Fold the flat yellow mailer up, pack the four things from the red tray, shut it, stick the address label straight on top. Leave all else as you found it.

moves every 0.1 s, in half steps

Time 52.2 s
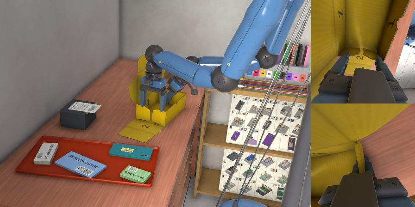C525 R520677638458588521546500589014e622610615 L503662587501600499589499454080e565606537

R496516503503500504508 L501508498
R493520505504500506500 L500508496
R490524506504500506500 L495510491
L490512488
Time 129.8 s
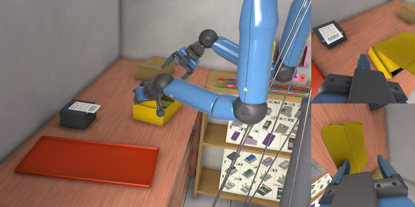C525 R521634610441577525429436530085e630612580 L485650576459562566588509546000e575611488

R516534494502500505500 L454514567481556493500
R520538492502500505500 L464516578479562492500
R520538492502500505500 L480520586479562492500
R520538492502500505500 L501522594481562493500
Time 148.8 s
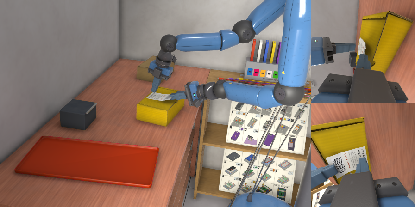C525 R504656616477597509410475537000e596585620 L523658608413534535531594487000e617611525

R508534497
R504526497 L500498500
R501516498
L500498500
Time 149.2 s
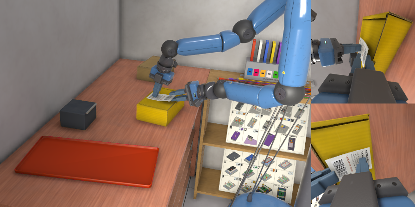C525 R505661615477597510411475537000e595584620 L523657608413534535531594487016e617611525

R503514499499500497500 L497496501
L497496501
L502498496
L509498495
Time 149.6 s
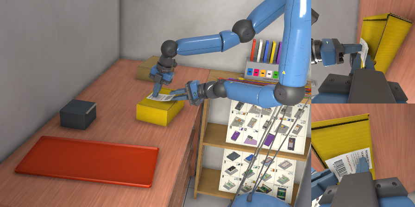C525 R505661615477597510410475537000e595584620 L524656608413534535531594487016e617611524

L518500491
R503512499 L526500484
R503502499 L527498471
R505494498 L523494453500496500500
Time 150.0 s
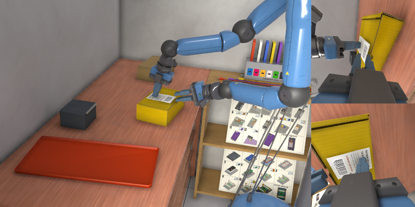C525 R506661615478597510410476537000e595585620 L529656604413534535532594487016e620610519

R520488492497500496500 L518496431500482500500
R535486484496500494500 L514498416500470500524
R542496483497500492500 L510502420500468500500
R538508485497500492500 L505504436500472500500
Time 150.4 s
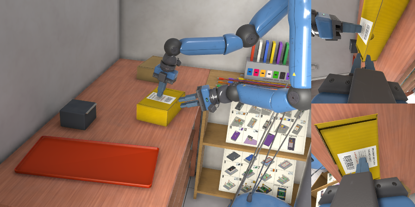C525 R512659612482598508409480537000e601590620 L532656587408535519534594493016e624608511

R522516491 L500504464500484500500
R508520497 L497502488
R500508500
R503498499
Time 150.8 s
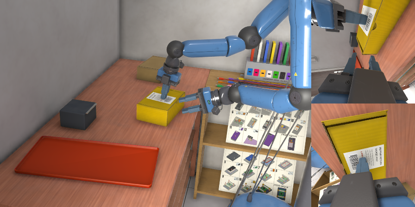C525 R515661611484598507409482538000e602591620 L532656582407534513534594495040e624608510

R512490495499500497500
R522484491498500495500
R537488484495500491500
R545500482495500491500
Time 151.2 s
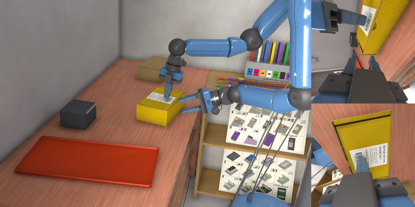C525 R520659609488599505408487538000e606593620 L532656582407535513534594495040e624608510

R530512488498500495500
R513520495
R501514498
R499502502
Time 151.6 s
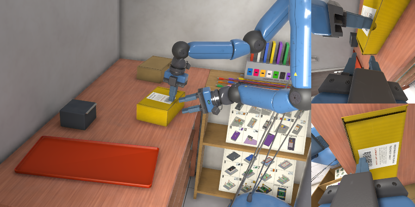C525 R524662608490599505408489538000e608595619 L532656582407534513534594495040e624608510

R498486504
R497470512
R492452534 L500496500
R493444559500500500540 L499486502
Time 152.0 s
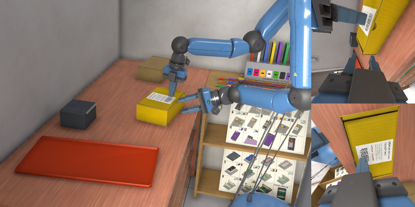C525 R523656611490599504408489538000e608595621 L532656582407535513534594495040e624608510

R497446579500500500540 L495462502
R501452594500500500540 L491438505
R503458599500500500540 L488424505
R505464594501500498540 L487424505
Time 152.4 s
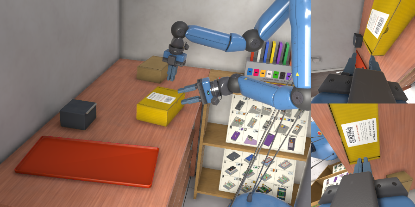C525 R523646628490599504408489538006e608596629 L531646583407535513534594495040e626607509

R503472575501500498540 L489442504
R501480552500500500540 L495464502
R503490526500500500538 L498482499
R501496507
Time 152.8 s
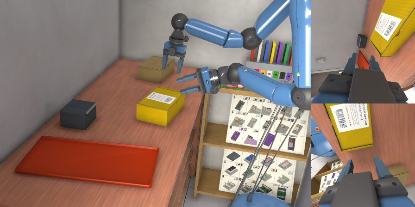C525 R523640643490599504408490538071e608595634 L529635584407535513534594495040e626607509

R500498500
hold
R500500500
hold
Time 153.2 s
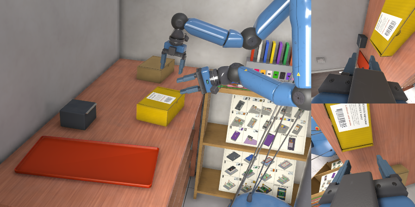C525 R523640643490599504408490538080e608595634 L529635584407535513534594495040e626607509

hold
hold
L500500500
hold
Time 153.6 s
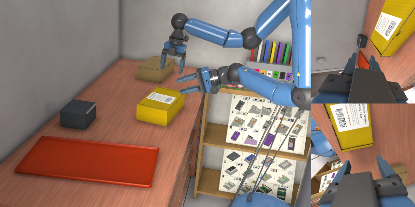C525 R523640643490599504408490538080e608595634 L529635584407535513534594495040e626607509

hold
hold
hold
hold
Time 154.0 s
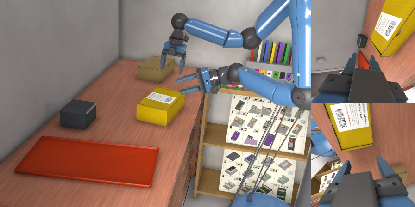C525 R523640643490599504408490538080e608595634 L529635584407535513534594495040e626607509

done
